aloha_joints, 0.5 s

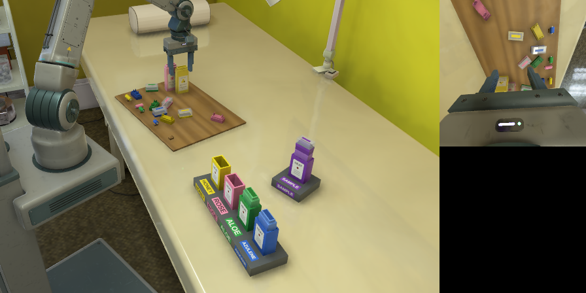R joints -31 32 -33 97 20 57 97, 579 69 163, 0 0 -100, -96 27 0, 63. Torso joints 514. Base. Camera -377 -1025 886, 59 55 -59, 70 -71 4
[-0.548, 0.564, -0.570, 1.687, 0.350, 0.992, 1.700, 0.58, 0.514, 0.000, 0.000, 0.000]

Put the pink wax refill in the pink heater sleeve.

[-0.621, 0.754, -0.516, 1.368, 0.386, 1.114, 1.881, 0.57, 0.514, 0.000, 0.000, 0.000]
